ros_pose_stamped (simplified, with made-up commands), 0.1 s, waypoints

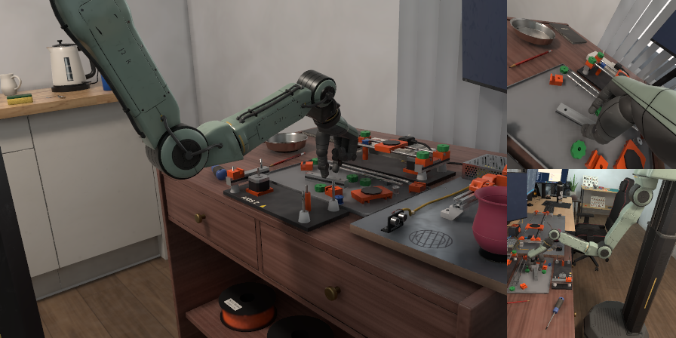R 675 59 47, -3 13 -99, 97 24 0, 15, tips 19 33 148, 20 80 150, 8 53 90, -13 48 80. Base. Camera -92 -809 412, 50 81 -30, 84 -54 -6
pose: {position: {x: 0.6746, y: 0.0592, z: 0.0465}, orientation: {x: -0.614, y: -0.787, z: -0.041, w: 0.050}}
gripper: {position: 0.0147}
thumb: {thumb_x: 0.0195, thumb_y: 0.0325, thumb_z: 0.1484}
index: {index_x: 0.0202, index_y: 0.0800, index_z: 0.1502}
middle: {middle_x: 0.0080, middle_y: 0.0526, middle_z: 0.0895}
ring: {ring_x: -0.0134, ring_y: 0.0480, ring_z: 0.0797}
base: {forward: 0.0000, left: 0.0000, turn_left: 0.000}

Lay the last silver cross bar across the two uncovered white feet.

pose: {position: {x: 0.6746, y: 0.0597, z: 0.0273}, orientation: {x: -0.610, y: -0.789, z: -0.040, w: 0.053}}
gripper: {position: 0.0095}
thumb: {thumb_x: 0.0195, thumb_y: 0.0336, thumb_z: 0.1484}
index: {index_x: 0.0202, index_y: 0.0778, index_z: 0.1502}
middle: {middle_x: 0.0080, middle_y: 0.0516, middle_z: 0.0895}
ring: {ring_x: -0.0134, ring_y: 0.0490, ring_z: 0.0798}
base: {forward: 0.0000, left: 0.0000, turn_left: 0.001}
